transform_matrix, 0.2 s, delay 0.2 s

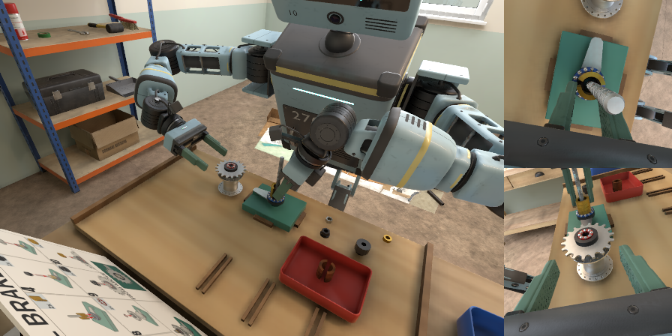R 419 -177 97, -3 94 -34, 100 3 0, 74. L 414 26 86, -1 -37 -93, -100 0 1, 28. Base. Camera 874 200 495, -70 -40 -59, -53 84 6
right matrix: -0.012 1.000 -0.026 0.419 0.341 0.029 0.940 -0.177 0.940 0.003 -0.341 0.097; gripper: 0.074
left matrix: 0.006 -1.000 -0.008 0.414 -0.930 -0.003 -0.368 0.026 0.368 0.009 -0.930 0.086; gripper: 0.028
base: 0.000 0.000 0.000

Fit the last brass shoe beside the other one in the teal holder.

right matrix: -0.012 1.000 -0.026 0.419 0.340 0.028 0.940 -0.177 0.940 0.002 -0.341 0.097
left matrix: 0.006 -1.000 -0.007 0.414 -0.929 -0.003 -0.370 0.025 0.370 0.009 -0.929 0.084; gripper: 0.048
